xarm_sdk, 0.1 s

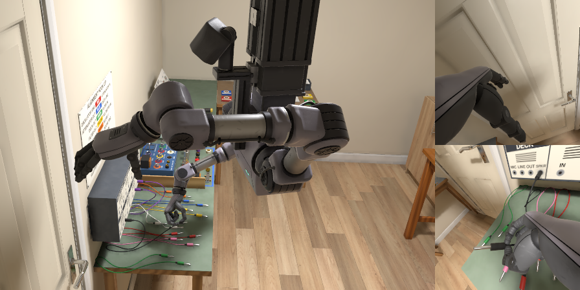R 245 -309 911, -34 68 -65, 92 9 -38, 0, tips 14 38 108, 21 51 109, 5 44 64, -12 42 56, -28 39 52. L 503 367 1621, 13 -18 -98, -98 15 -16, 96, tips 15 12 123, 26 -105 124, 5 -106 125, -16 -106 122, -40 -102 103. Base. Camera 481 1174 2103, -22 -86 -47, -97 23 4
right.set_servo_cartesian([245.3, -308.6, 910.9, -149.8, -41.2, 74.8])
right.set_gripper_position(0)
right.move_thumb(13.8, 37.6, 108.0)
right.move_index(21.2, 51.5, 109.4)
right.move_middle(5.0, 43.8, 64.0)
right.move_ring(-11.7, 41.9, 56.5)
right.move_little(-27.5, 39.2, 51.8)
left.set_servo_cartesian([502.7, 367.1, 1620.7, -170.7, -8.8, -100.2])
left.set_gripper_position(850)
left.move_thumb(15.0, 12.0, 123.1)
left.move_index(25.9, -105.4, 124.4)
left.move_middle(5.0, -106.2, 125.3)
left.move_ring(-16.1, -106.4, 121.7)
left.move_little(-39.7, -102.0, 103.2)
base.move(0.0, 0.0, 0.0)

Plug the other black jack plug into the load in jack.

right.set_servo_cartesian([248.1, -328.4, 925.2, -132.5, -41.4, 48.8])
right.set_gripper_position(2)
right.move_thumb(16.8, 47.6, 103.0)
right.move_index(20.3, 41.5, 103.4)
right.move_middle(5.0, 44.8, 62.7)
right.move_ring(-11.6, 42.0, 56.2)
right.move_little(-27.5, 40.2, 50.8)
left.set_servo_cartesian([502.8, 367.1, 1620.6, -170.7, -8.8, -100.2])
base.move(0.1, 0.0, 0.0)
